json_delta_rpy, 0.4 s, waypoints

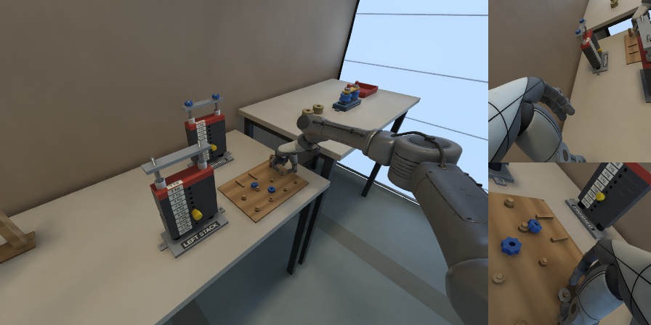R 786 -308 26, 0 0 -100, 50 87 0, 17, tips 16 27 122, 18 74 124, 7 47 81, -11 43 72. L 535 418 372, -1 0 -100, -91 42 0, 62, tips 12 -12 134, 26 -90 135, 7 -90 135, -11 -43 71. Base. Head -11 36. Camera 141 -16 572, 79 -15 -59, -19 -98 0

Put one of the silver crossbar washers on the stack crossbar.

{"right": {"position": {"x": -0.5, "y": 0.6, "z": -9.2}, "rotation": {"roll": 0.0, "pitch": 0.1, "yaw": 0.0}, "thumb": {"thumb_x": 0.2, "thumb_y": 0.0, "thumb_z": 0.1}, "index": {"index_x": 0.0, "index_y": 0.1, "index_z": 0.0}, "middle": {"middle_x": 0.6, "middle_y": 0.1, "middle_z": -0.3}, "ring": {"ring_x": 0.0, "ring_y": 0.0, "ring_z": 0.3}}, "left": {"position": {"x": 0.2, "y": 0.1, "z": -0.1}, "grip": 0.59, "thumb": {"thumb_x": -0.5, "thumb_y": 0.2, "thumb_z": 0.0}, "index": {"index_x": 0.0, "index_y": 0.2, "index_z": 0.0}, "middle": {"middle_x": 0.0, "middle_y": -0.7, "middle_z": -0.1}, "ring": {"ring_x": 0.0, "ring_y": 0.0, "ring_z": -0.4}}}
